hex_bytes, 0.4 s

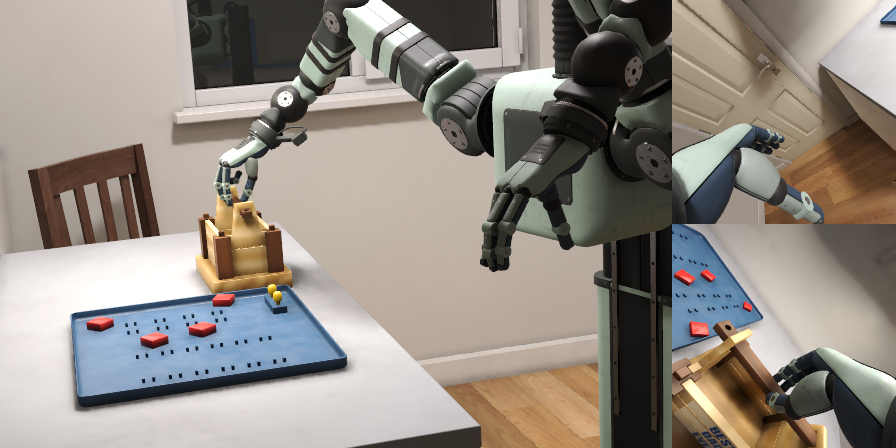R -210 399 2042, -11 99 -3, -94 -12 -32, 14, tips 13 29 105, 19 55 108, 2 54 107, -8 34 56. L 177 287 1104, 0 100 0, 86 0 50, 81, tips 13 10 103, 18 -89 104, 3 -89 105, -11 -90 102. Base. Camera 554, -1 22 98, 100 7 0

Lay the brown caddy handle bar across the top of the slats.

7E7806801800800800FF8800800800800800800800800800800800800800800800800800800000800800800800800800800800800800800800800800800
